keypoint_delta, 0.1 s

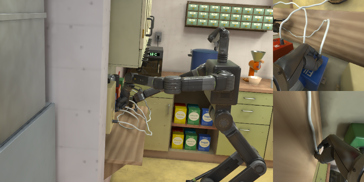R -23 781 2409, 9 67 74, -99 0 13, 5, tips 15 32 124, 16 59 125, 7 45 63, -10 42 56, -22 41 51. L -92 616 1868, -68 65 -35, -30 -68 -67, 0, tips 22 -44 121, 16 -68 127, 7 -45 63, -10 -43 55, -22 -42 51. Base. Camera 794, 2 25 97, 100 -6 0

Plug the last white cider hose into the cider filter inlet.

R499501500496499500505499499t503529488i506472486m500500500r500500500l500500500 L500504502496489493493490493t497480490i506539483m500500500r500500500l501500500 B500500500
